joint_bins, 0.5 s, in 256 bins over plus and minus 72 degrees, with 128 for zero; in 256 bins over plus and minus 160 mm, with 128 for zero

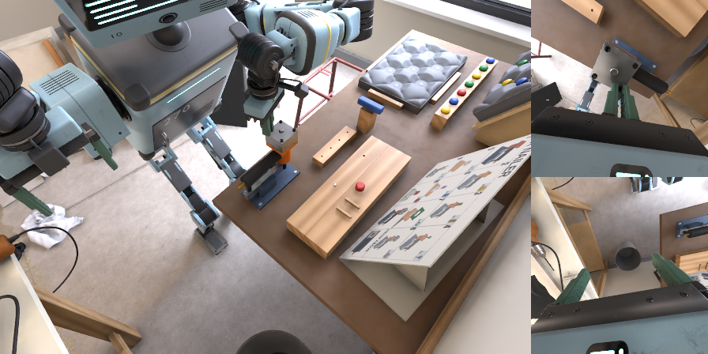R joints 38 132 24 113 -39 97 -147, 340 -344 363, 0 0 -100, 0 100 0, 110. L joints 132 24 -78 119 107 -99 -65, 370 57 189, -1 0 -100, 29 -96 0, 7. Torso joints 347. Base. Camera 787 -312 768, -45 37 -82, 71 69 -8

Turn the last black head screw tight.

128 128 128 128 128 128 128 255 126 128 131 128 127 126 26 0 127 128 128 128
